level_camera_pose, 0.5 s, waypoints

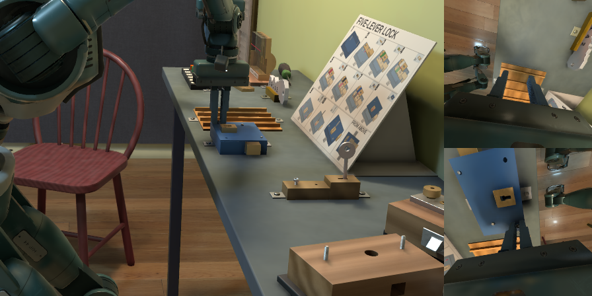R 14 394 1523, 0 100 0, -98 0 -21, 8. L 6 290 1779, 0 100 1, 99 0 16, 41. Base. Camera 438, 2 29 96, 100 -5 0
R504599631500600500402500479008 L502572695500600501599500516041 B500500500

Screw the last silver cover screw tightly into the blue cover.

R504599631501600500402501479023
